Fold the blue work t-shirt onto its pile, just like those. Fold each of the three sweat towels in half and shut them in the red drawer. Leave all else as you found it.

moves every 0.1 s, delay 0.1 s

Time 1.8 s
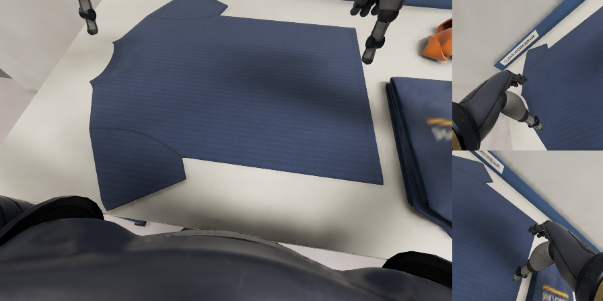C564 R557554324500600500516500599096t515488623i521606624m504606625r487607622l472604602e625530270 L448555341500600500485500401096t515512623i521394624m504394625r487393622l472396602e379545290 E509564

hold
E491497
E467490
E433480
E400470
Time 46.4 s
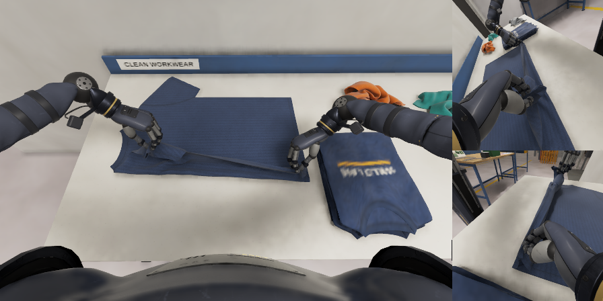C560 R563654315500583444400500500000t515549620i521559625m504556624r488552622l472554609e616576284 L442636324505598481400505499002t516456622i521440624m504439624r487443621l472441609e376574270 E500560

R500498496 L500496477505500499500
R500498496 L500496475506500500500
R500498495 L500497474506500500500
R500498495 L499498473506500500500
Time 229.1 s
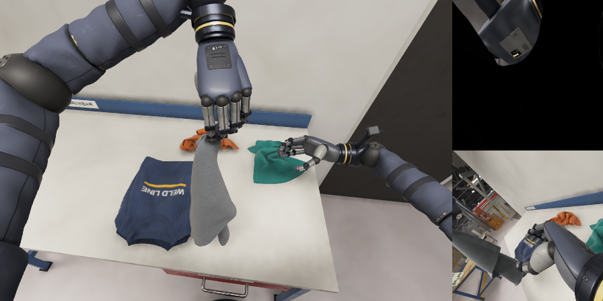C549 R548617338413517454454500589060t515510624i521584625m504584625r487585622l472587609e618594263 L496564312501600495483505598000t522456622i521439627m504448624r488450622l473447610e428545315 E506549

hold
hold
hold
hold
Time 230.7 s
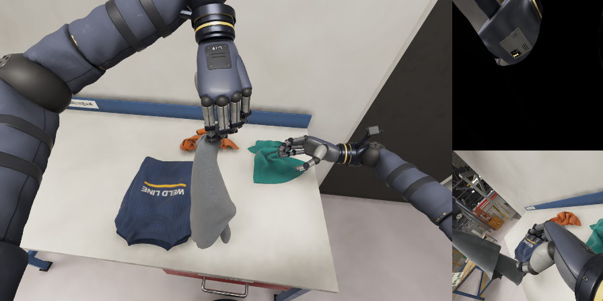C549 R548617338413517454454500589060t515510624i521584625m504584625r487585622l472587609e618594263 L496564312501600495483505598000t522456622i521439627m504448624r488450622l473447610e428545315 E506549

hold
hold
hold
hold
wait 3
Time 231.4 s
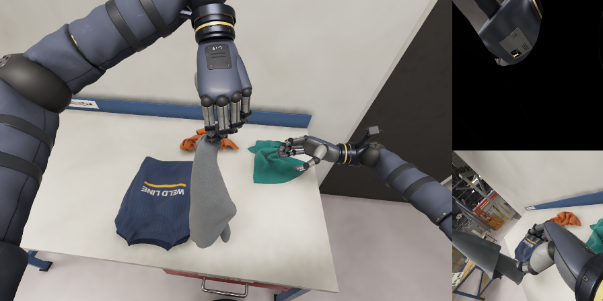C549 R548617338413517454454500589060t515510624i521584625m504584625r487585622l472587609e618594263 L496564312501600495483505598000t522456622i521439627m504448624r488450622l473447610e428545315 E506549

hold
hold
hold
hold
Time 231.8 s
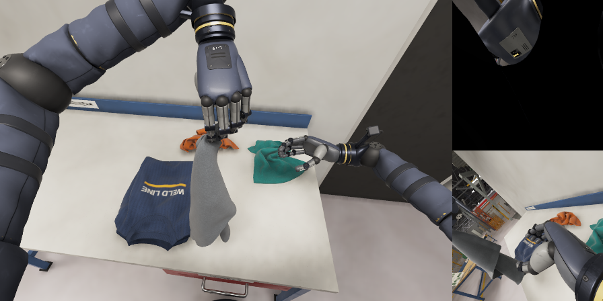C549 R548617338413517454454500589060t515510624i521584625m504584625r487585622l472587609e618594263 L496564312501600495483505598000t522456622i521439627m504448624r488450622l473447610e428545315 E506549

hold
hold
hold
hold
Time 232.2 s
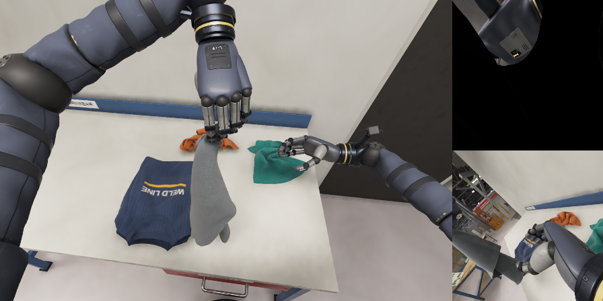C549 R548617338413517454454500589060t515510624i521584625m504584625r487585622l472587609e618594263 L496564312501600495483505598000t522456622i521439627m504448624r488450622l473447610e428545315 E506549

R499499500
R495498501501498499500t500499500
R490497501501496499500t500498500i500501500m500501500r500501500l500501500e493503507
R482496502502494498500e488506511
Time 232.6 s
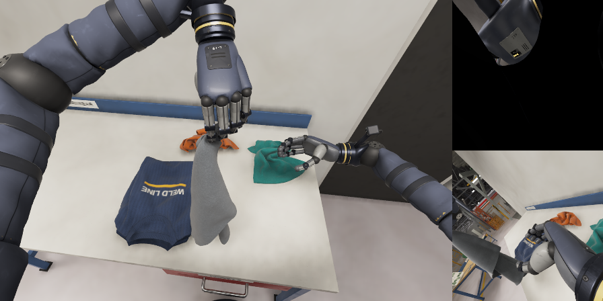C549 R546616338414518453452500588060t515509624i521584625m504584625r487585622l472587609e617594265 L496564312501600495483505598000t522456622i521439627m504448624r488450622l473447610e428545315 E506549

R476495503503492496500t500498500i499502500m500502500r500502500l501500501e484505516
R472493504504490495500l501500500
R471492504505489495500t500498500i500503500m501503500r500503500l501500500
R472493503505489495500i500502500l500502499
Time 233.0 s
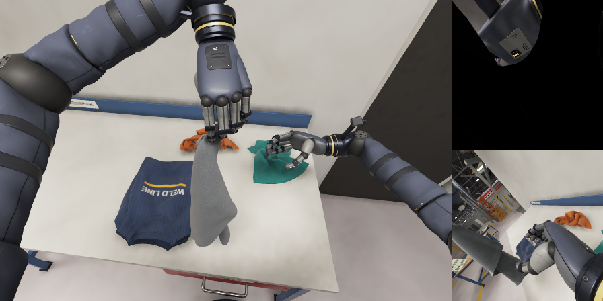C549 R536615339422525443441499581064t515507624i521586625m503586625r487587622l473587610e609595274 L496564312501600495483505598000t522456622i521439627m504448624r488450622l473447610e428545315 E506549

R473494503505489495500t500497500i500502500m500503500r500503500l499505498
R474495502505489495500l499506498
R475495502505489496500i500502500l499506498
R477496501505489497500
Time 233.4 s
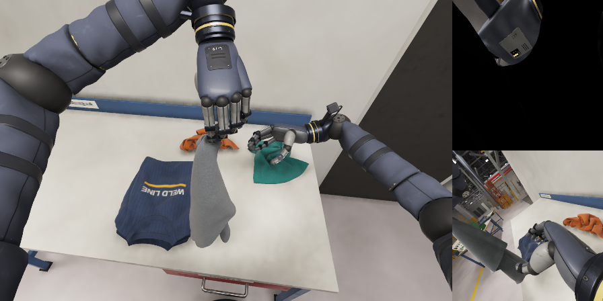C549 R525613340435535433428498569069t515505624i521589625m504589625r487590622l473587610e600592284 L496564312501600495483505598000t522456622i521439627m504448624r488450622l473447610e428545315 E506549

R478497501505489497500t500499500m500501500r500501500
R478497500505489497500
R478497499506489497500t500498500i500501500
R479497497506489498500t500499500e479489516
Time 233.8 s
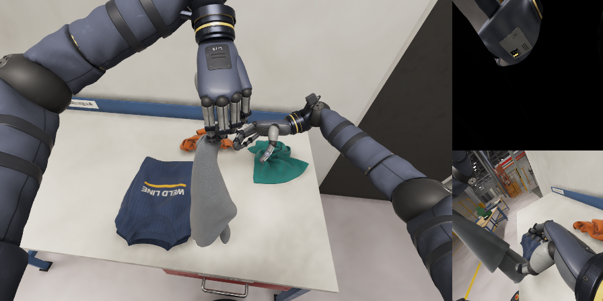C549 R516612340449543426417497556071t515504624i521590625m504590625r487591622l473590609e589589291 L496564312501600495483505598000t522456622i521439627m504448624r488450622l473447610e428545315 E506549

R480498496506489498500t500499500i500501500m500501500r500501500l499504499
R481498496506489498500
R482498496505489498500t500499500i500501500m500501500r500501500
R484498495505489498500
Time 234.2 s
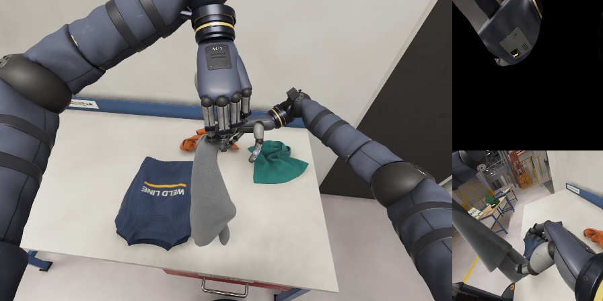C549 R508611338463551422409495540073t515503624i521591625m504591625r487591622l472593608e580585297 L496564312501600495483505598000t522456622i521439627m504448624r488450622l473447610e428545315 E506549

R486499495505490498500
R490499496504493498500
R494499497502495499500
R497499499
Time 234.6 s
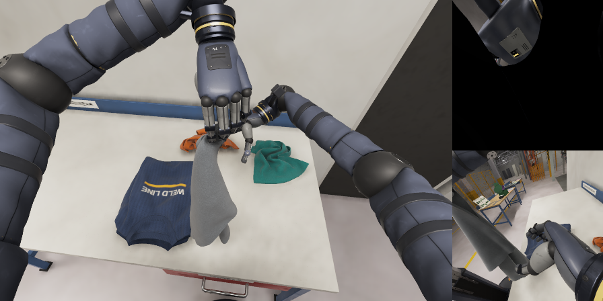C549 R503611337475557422404496528074t515502624i521591625m504591625r487592622l472594608e574582300 L496564312501600495483505598000t522456622i521439627m504448624r488450622l473447610e428545315 E506549

hold
hold
hold
hold
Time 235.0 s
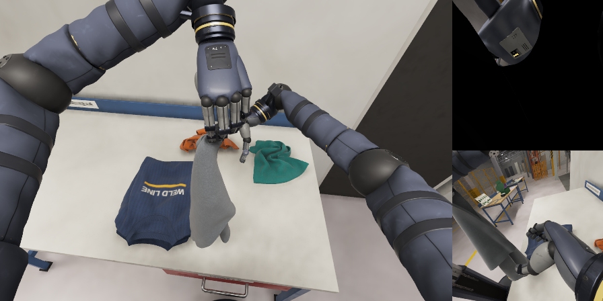C549 R502611337476557421404496527074t515502624i521591625m504591625r487592622l472594608e573582300 L496564312501600495483505598000t522456622i521439627m504448624r488450622l473447610e428545315 E506549

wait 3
R498501498500499500500i500499500
R495502495500497500500t500502500r500498500l501498501
R491503492501495499500t500507500i500497500m500498500
R489503490501494499500t500504500i500497500m500497500r500497500
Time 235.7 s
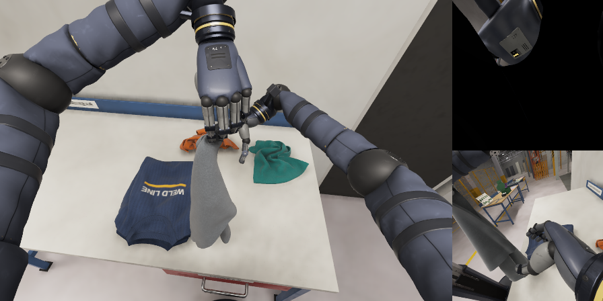C549 R501611335478557421403496524073t515503624i521591625m504591625r487591622l472593608e571582300 L496564312501600495483505598000t522456622i521439627m504448624r488450622l473447610e428545315 E506549

R488503488500493500500t500505500m500498500r500496500l500497501
R490504486500493500500t500510500i500494500m500496500r500495500l500495501
R492504485500493500500t500501500i500499500m500499500l500496500
R495503484500495500500t500506500i500496500m500497500r500496500l500497500
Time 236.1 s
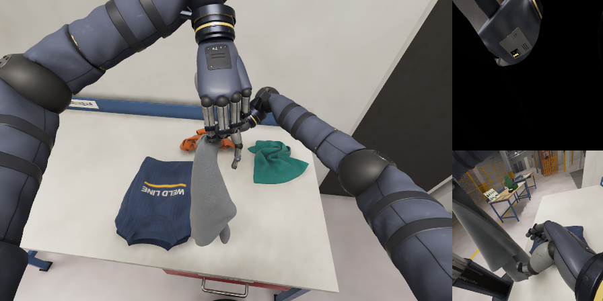C549 R497613330487557419401496514060t515512624i521586625m504588625r487586622l473586610e567584300 L496564312501600495483505598000t522456622i521439627m504448624r488450622l473447610e428545315 E506549

R497503483500497500500t500499500i500497500m500497500l499503499
R498503483t500504500i500498500m500499500r500497500l499500498e514505496
R499503484t500510499i500495500m500497500l499501498
R500502485t499500500i500499500m500499500r500498500l499501498
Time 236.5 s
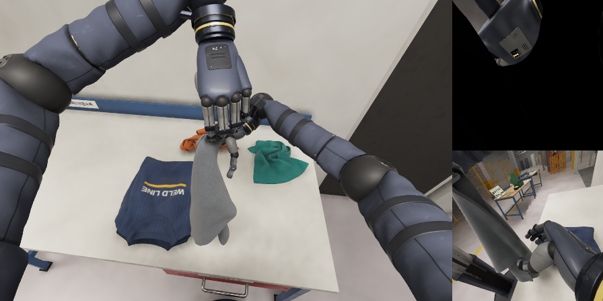C549 R495614323490558419401496510055t515514624i521583625m504585625r487582622l473583611e572586298 L496564312501600495483505598000t522456622i521439627m504448624r488450622l473447610e428545315 E506549

R499501488t500504500i500496500m500497500l499501499
R499501492t500495500i500499500m500496500
R500501496
Rt500496500m500498500
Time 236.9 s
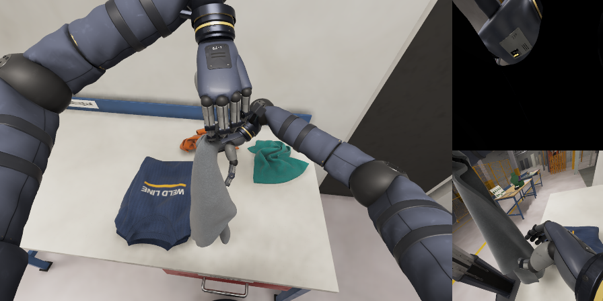C549 R495615318490557419401496510050t515516624i521580625m504582625r487581622l472583609e575588297 L496564312501600495483505598000t522456622i521439627m504448624r488450622l473447610e428545315 E506549

hold
hold
Rt500501500m500499500r500499500l500499500
Rt500501500
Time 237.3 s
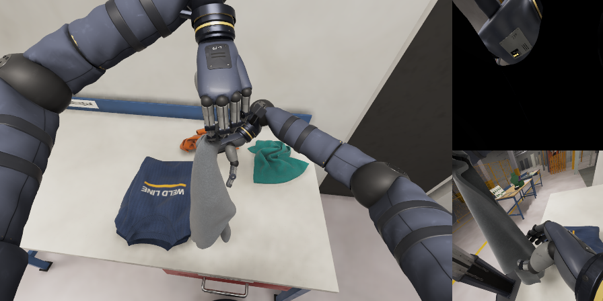C549 R495615318490557419401496510051t515514624i521580625m504580625r487580622l472582609e575588297 L496564312501600495483505598000t522456622i521439627m504448624r488450622l473447610e428545315 E506549

Rr500497500l500497500
R500499499t500507500i500496500m500498500
Rt500501500i500499500m500499500
Rt501509499i500495499m500497499
Rt500500501i500498500m500498500r500498500l500497500
Rt500502500m500499500r500497500
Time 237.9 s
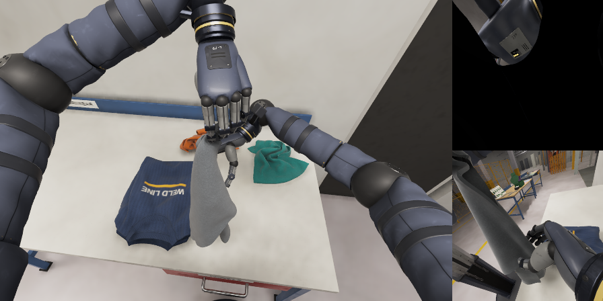C549 R495615318490557419401496510041t515521624i521575625m504577625r487578622l472580609e575588297 L496564312501600495483505598000t522456622i521439627m504448624r488450622l473447610e428545315 E506549

R501500499t500498501r500499500
Rt500501500r500497500l500497500
Rt500508499i500496500m500498500r500495500l500496500
R500499499t500502500i500497500m500496500r500497500l500498500
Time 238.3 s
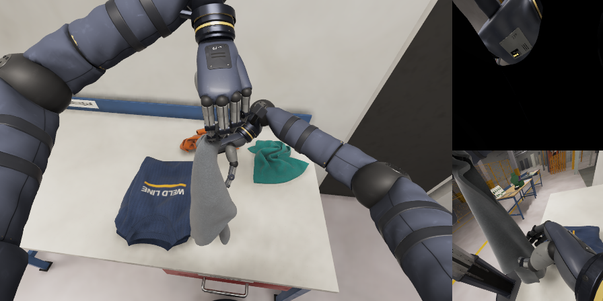C549 R495615318490557419401496510040t515521624i521575625m504577625r487574622l472575609e576588297 L496564312501600495483505598000t522456622i521439627m504448624r488450622l473447610e428545315 E506549

Rt500507499i500496500m500498500r500496500l501497500
Rt500497500i501500500m500497500r500499500l501500500
Rt500498500i500499500m500499500r500501500
Rm500498500r500501500l500501500
R500500499
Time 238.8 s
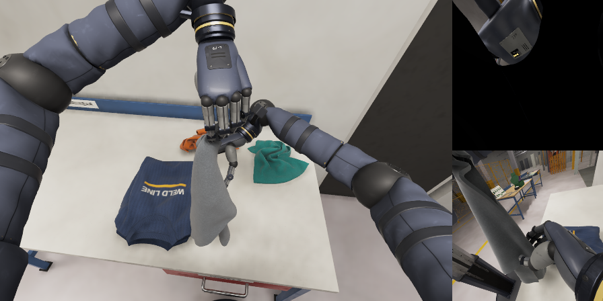C549 R495615317490557419401496510035t515523624i521572625m504573625r487571622l473574609e576588297 L496564312501600495483505598000t522456622i521439627m504448624r488450622l473447610e428545315 E506549

hold
hold
Ri500499500r500499500l500499500
R500500500t500504500i500495500m500496500r500495500l500495500
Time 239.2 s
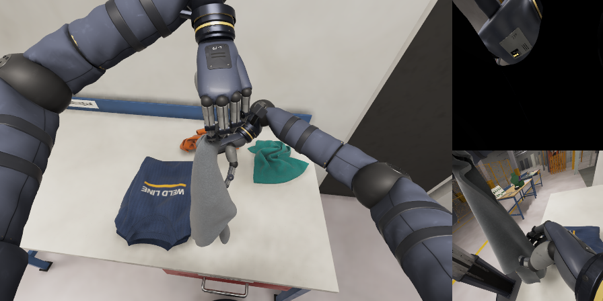C549 R495615317490557419401496510035t515522624i521571625m504572625r487572622l473574609e576588297 L496564312501600495483505598000t522456622i521439627m504448624r488450622l473447610e428545315 E506549

hold
Rt500504500i500495500m500495500r500495500l500495500
Rt500504500i500495500m500495500r500495500l500495500
Ri500495500r500495500l500495500
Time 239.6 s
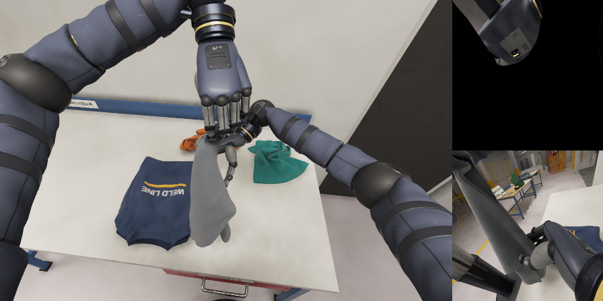C549 R495615317490557419401496510026t515526624i521566625m504567625r487567622l472569609e576588297 L496564312501600495483505598000t522456622i521439627m504448624r488450622l473447610e428545315 E506549

Rt500504500i500495500m500495500r500495500l500495500
Rt500504500i500495500m500495500r500495500l500495500
Rt500504500i500495500m500495500r500495500l500495500
Rt500504500i500495500m500495500r500495500l500496500
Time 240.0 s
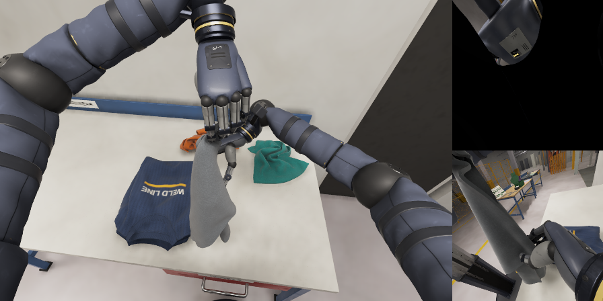C549 R495615317490557419401496510015t515530624i521560626m504561625r487560622l472562609e576588297 L496564312501600495483505598000t522456622i521439627m504448624r488450622l473447610e428545315 E506549

Rt500504500i500494500m500495500r500495500l500495500
Rt500504500i500494500m500495500r500495500l500495500
Rt499504500i500494500m500495500r500494500l500495500
Rt499504500i500494499m500495500r500494500l500495500
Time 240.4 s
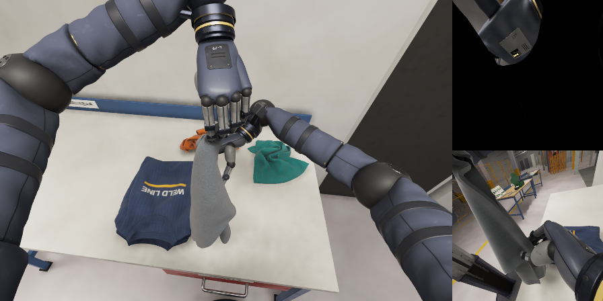C549 R495615317490557419401496510005t516535624i521553626m504555625r487554622l472556609e576588297 L496564312501600495483505598000t522456622i521439627m504448624r488450622l473447610e428545315 E506549

Rt500505500i500494498m500495500r500494500l500495500
Rt500507500m500495500l501495500
Rt500503499m500495499
Rt501514496i499491497m500497498
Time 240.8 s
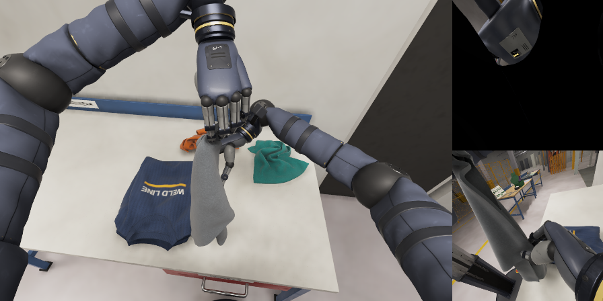C549 R495615317490557419401496510001t515535626i521552626m504551626r487548622l472550609e576588297 L496564312501600495483505598000t522456622i521439627m504448624r488450622l473447610e428545315 E506549

Rt502524491i498485494m501494496l500499500
Rt503531487i498482492m501493496
hold
Rt504530487
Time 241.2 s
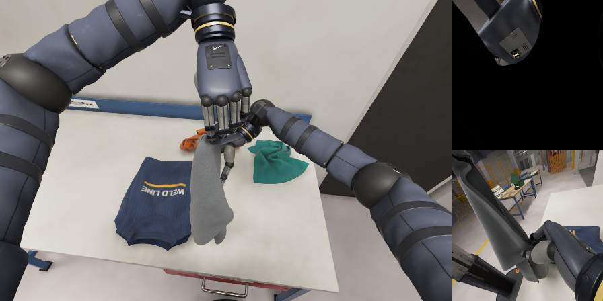C549 R495615317490557419401496510000t514536625i520552626m504549625r487547622l472549609e576588297 L496564312501600495483505598000t522456622i521439627m504448624r488450622l473447610e428545315 E506549

hold
hold
R504499501501502499500 L500500500500498500500
R509499502502504498500 L501500500500496500500
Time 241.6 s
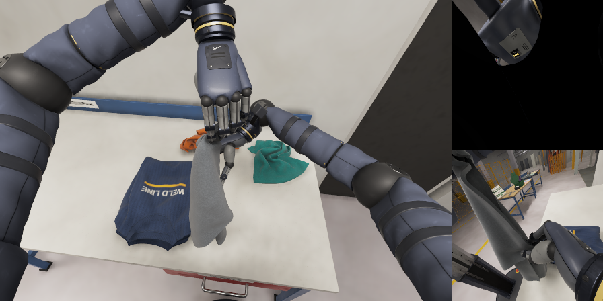C549 R496615317490557419401496510000t514536625i521551626m504549625r487547622l472549609e577588296 L496564312501600495483505598000t522456622i521439627m504448624r488450622l473447610e427545315 E506549

R516497504503506497500 L502500501500493500500
R522496506504508495500 L503501502500490500500
R525495507505510494500 L503502502500488500500
R525495507505511494500 L502502502500487500500
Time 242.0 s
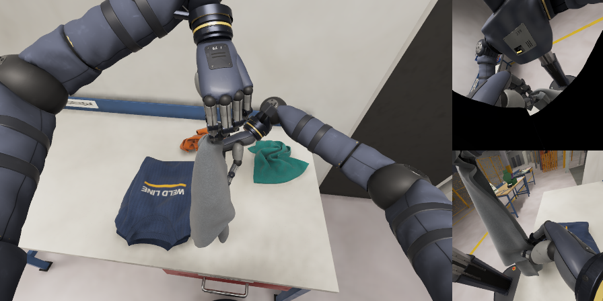C549 R503614320485562423402502520000t514537625i521551626m504549625r487547622l472549609e588586294 L497564312501600495471505596000t522456623i522439627m504447624r488450622l473447610e425546315 E506549

R524494506505511494500 L502502503500487499500e490497497
R524493505505511494500e530487489 L502501503500487499500
R523493505505511494500e529486488 L502501502500487500500
R522493505505512494500 L502501502500487500500
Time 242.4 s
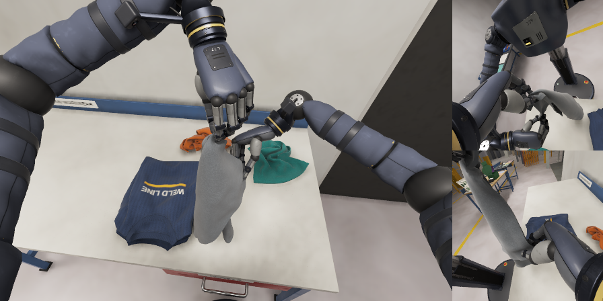C549 R514611323479570432408508537000t514537625i521551626m504549625r487547622l472549609e601581289 L498565314502600496453505588000t521457623i522439627m504447624r488450622l473447610e420545313 E506549

R520492504505512494500 L503502503500487500500
R520490504505511494500 L503502503500487500500
R519490504505511494500 L502502503500487499500
R518489504505511494500 L502501502500487499500
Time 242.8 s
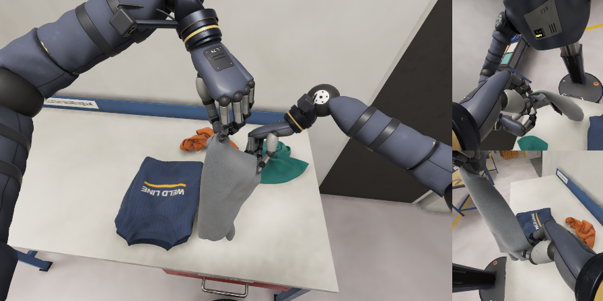C549 R522608325474577442417513554000t514537625i521551626m504549625r487547622l472549609e611576283 L499566315503600496436505577000t520457623i522439627m504447624r488450622l473447610e416546312 E506549

R518489502505511494500 L502501502500487500500
R517489501505511493500 L502502502500487500500
R517489500505511493500 L503502503500486500500
R517489500505511494500 L503501503500487500500
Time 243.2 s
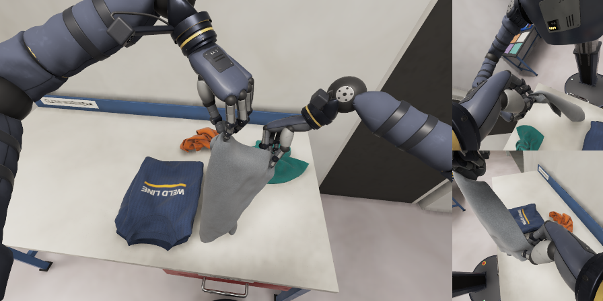C549 R530603327473584452429516568000t513537625i521551626m504550625r487547622l472549609e618570278 L500567316504600497422505562000t519457623i522439627m504446625r488450622l473447610e412546310 E506549

R516489499505511494500 L502501503500487499500
R515488499505511494500 L502501502500487499500e491495495
R515488498505511494500 L502502502500487500500
R515488498505511494500 L502502502500487500500
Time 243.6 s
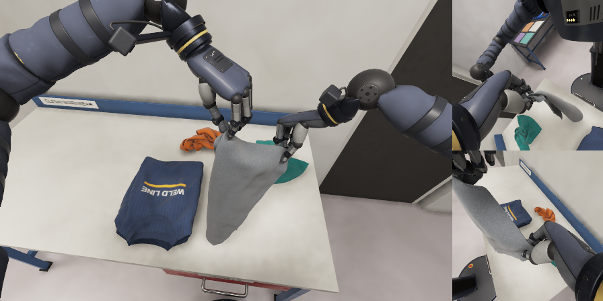C549 R536599327473589462441516579000t513537625i521551626m504550625r487547622l472549609e623566273 L501568317505600497412505548000t519457623i522440627m504446625r488450622l473447610e409545309 E506549

R514487497505511494500e510484489 L503502503500487500500
R514487496505511493500 L503501503500487500500
R514486496505511493500 L503501503500487500500
R513486495505511494500 L502501502500487499500e493492495
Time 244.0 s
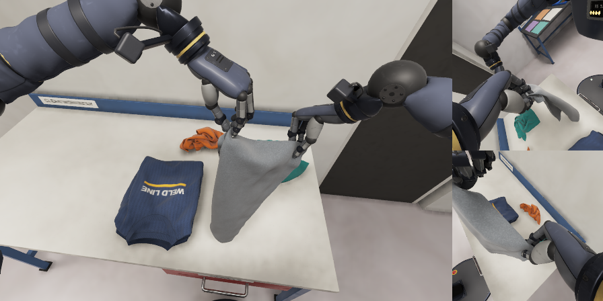C549 R544592326477594475459514590000t513537625i521551626m504550625r487547622l472549609e628558267 L503568319505600498404505527000t518457623i522440627m504445625r488450622l473447610e406543307 E506549

R512486493505511494500 L502502502500487499500
R512485493505512494500 L502502502501486500500
R511485493505512494500 L503502502500486500500
R510485493505511493500 L503502503500487500500
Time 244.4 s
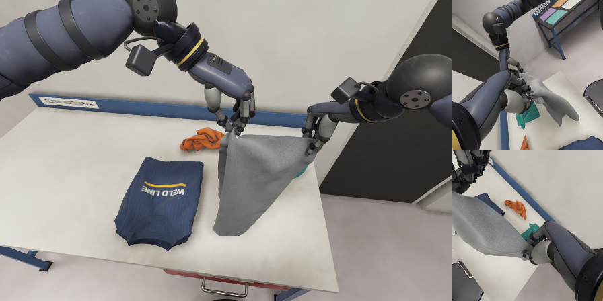C549 R549587324482598487477509597000t513537625i521551626m504550626r487547622l472549609e631554263 L504570320505600500400505507000t517457623i522440627m504445625r488450622l473447610e403541305 E506549

R508484493505511493500 L502502503500487500500
R507483493504511494500 L502501503500487500500
R506483491504511494500 L502501503500487500500
R506483491505511493500 L503501502501487500500
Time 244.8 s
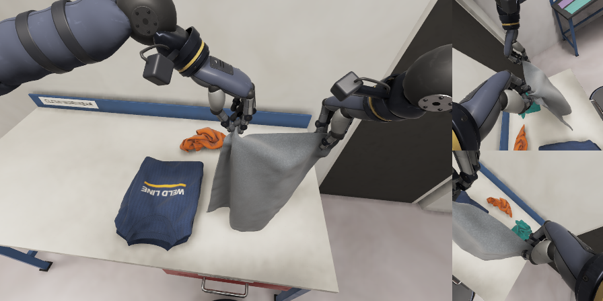C549 R553581321489599495492504600000t513537625i521551626m504550626r487547622l472549609e630551263 L505571321505600500401505489000t517457623i522440627m504445625r488450622l473447610e402539304 E506549

R506483491505510494500 L503502502501488500500
R505484491504509495500 L502502502500489500500
R503488493503507496500 L502501502500492500500
R501493496502505497500 L501501501500495500500
